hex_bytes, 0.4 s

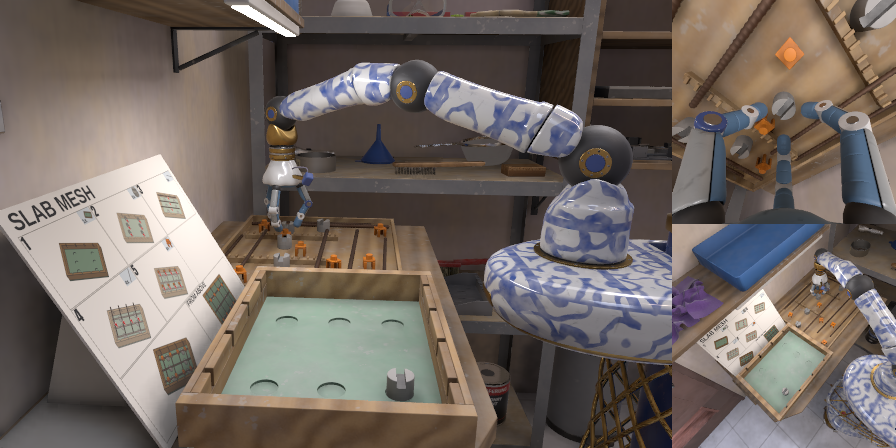R -119 322 1196, 1 100 0, -97 1 -23, 45, tips 0 -30 146, 27 15 146, -26 15 147. Base. Camera 390, 0 26 97, 100 -1 0

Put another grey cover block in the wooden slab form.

7EE805818800800800AF9800800800800800800800800800800800800
